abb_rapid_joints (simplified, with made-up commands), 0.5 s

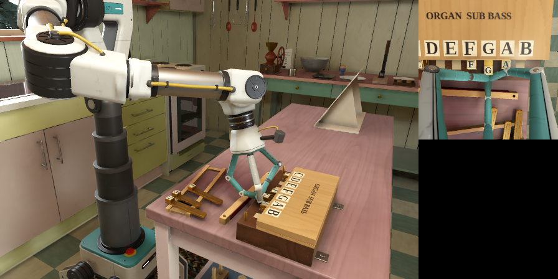R joints 69 38 -81 84 -120 73 -9, 632 -152 27, 29 -2 -96, -52 -84 -14, 0, tips 0 -4 165, 3 4 167, -5 2 167. Torso joints 410. Base. Camera 804 -779 438, -42 84 -35, 89 45 1
MoveAbsJ [68.9,38.4,-81.2,84.2,-120.0,72.5,-8.8], v10, fine, tool0;
g_MoveTo 0.0;
Set_thumb [0.0,-3.8,165.2];
Set_index [3.1,3.7,167.1];
Set_middle [-4.8,2.2,167.4];
Set_torso [409.7];
Set_base [0.0,0.0,0.0];

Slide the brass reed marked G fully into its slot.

MoveAbsJ [69.1,35.5,-80.5,76.3,-118.8,70.7,-13.6], v80, fine, tool0;
g_MoveTo 5.2;
Set_thumb [0.0,4.1,160.5];
Set_index [-9.9,-6.3,159.1];
Set_middle [10.1,-6.1,158.5];
Set_base [0.1,0.0,0.0];
